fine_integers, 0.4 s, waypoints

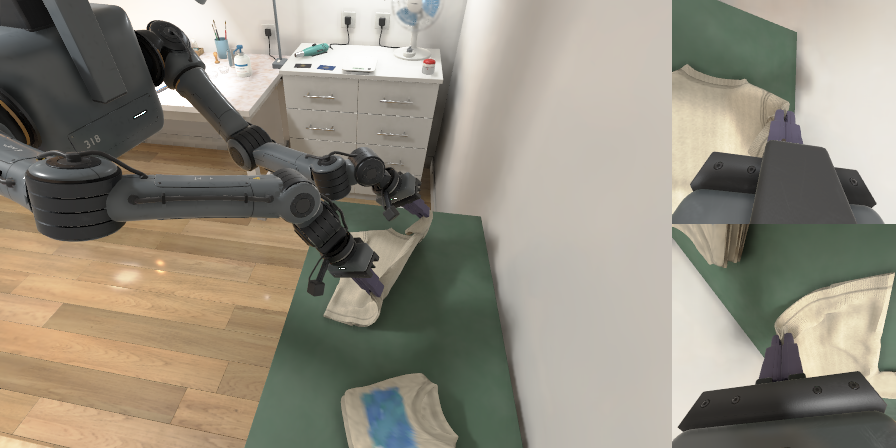R 724 -53 119, 54 14 -83, -84 12 -52, 4. L 769 194 145, 64 34 -69, 74 -3 67, 3. Base. Camera 818 -486 715, -28 67 -69, 93 37 -1
72397,-5321,11857,-17674,19084,-3720,414,76876,19382,14550,17892,19784,10707,305,0,0,0

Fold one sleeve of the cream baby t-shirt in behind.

72402,-5335,11741,-17684,19091,-3727,0,76888,19370,14454,17891,19801,10715,135,7,-22,0
